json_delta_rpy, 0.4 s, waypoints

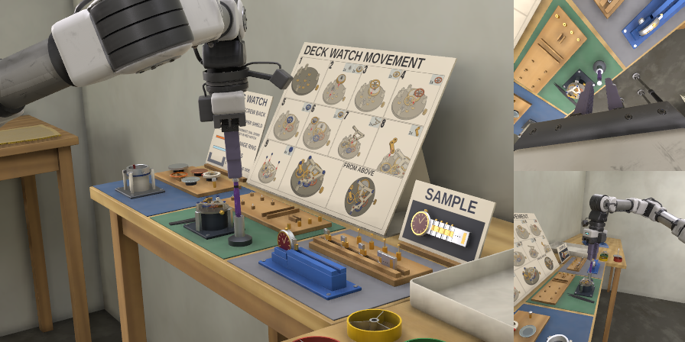R 674 104 964, 3 -2 -100, -25 -97 1, 22. Base. Camera 369 -1132 1281, 26 93 -25, 96 -28 -5

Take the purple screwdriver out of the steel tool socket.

{"arm": {"position": {"x": 2.2, "y": -1.1, "z": -60.7}, "rotation": {"roll": 0.1, "pitch": 0.0, "yaw": 0.1}}}
